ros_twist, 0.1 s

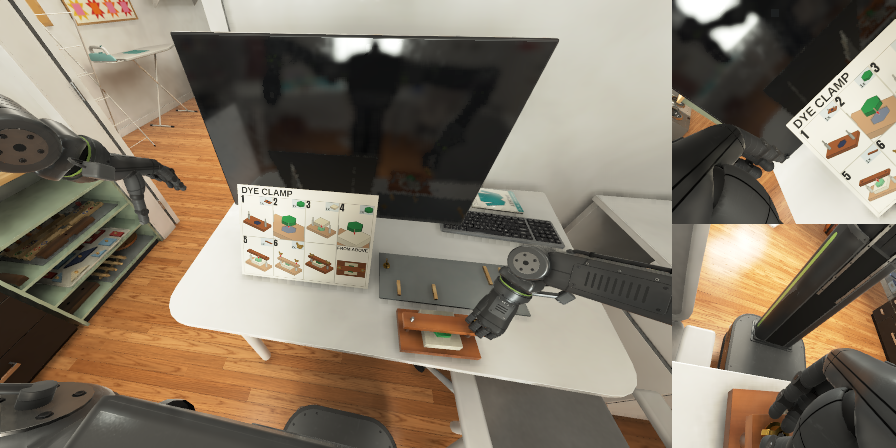R 388 -306 105, 18 -11 -98, -84 51 -21, 11, tips 12 26 104, 18 51 105, 4 47 102, -10 52 102, -23 54 92. L 401 402 383, 0 0 -100, -100 0 0, 81, tips 13 10 103, 18 -89 104, 3 -90 105, -11 -90 102, -24 -88 86. Base. Camera 130 15 664, 69 12 -72, 17 -99 0

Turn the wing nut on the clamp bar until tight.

right_twist: {linear: {x: -0.006, y: 0.025, z: -0.006}, angular: {x: -0.04, y: -0.01, z: -1.93}}
right_gripper: {position: 0.013}
right_thumb: {thumb_x: 0.000, thumb_y: 0.000, thumb_z: 0.000}
right_index: {index_x: 0.000, index_y: 0.000, index_z: 0.000}
right_middle: {middle_x: 0.000, middle_y: 0.002, middle_z: 0.015}
right_ring: {ring_x: 0.000, ring_y: 0.000, ring_z: 0.000}
right_little: {little_x: 0.000, little_y: 0.000, little_z: 0.000}
left_twist: {linear: {x: 0.000, y: 0.000, z: 0.000}, angular: {x: 0.00, y: 0.00, z: 0.00}}
left_gripper: {position: 0.081}
left_thumb: {thumb_x: 0.000, thumb_y: 0.000, thumb_z: 0.000}
left_index: {index_x: 0.000, index_y: 0.000, index_z: 0.000}
left_middle: {middle_x: 0.000, middle_y: 0.000, middle_z: 0.000}
left_ring: {ring_x: 0.000, ring_y: 0.000, ring_z: 0.000}
left_little: {little_x: 0.000, little_y: 0.000, little_z: 0.000}
cmd_vel: {linear: {x: 0.000, y: 0.000}, angular: {z: 0.00}}
